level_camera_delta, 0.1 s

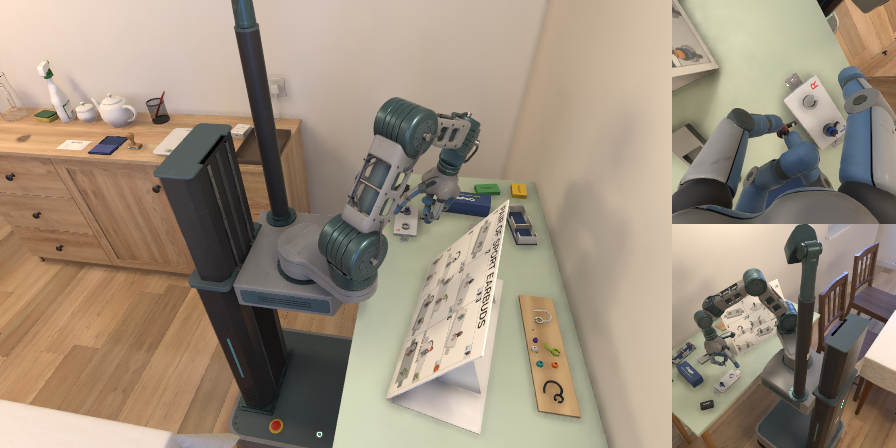R 225 786 915, -22 97 1, 5 0 100, 11, tips 0 -16 157, 93 0 158, 0 14 158, 24 0 99. Base. Camera 864, -3 66 75, 100 5 0

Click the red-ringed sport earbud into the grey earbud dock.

R469505513500483501489t500504498i500500500m500493497r500500501 B500500500
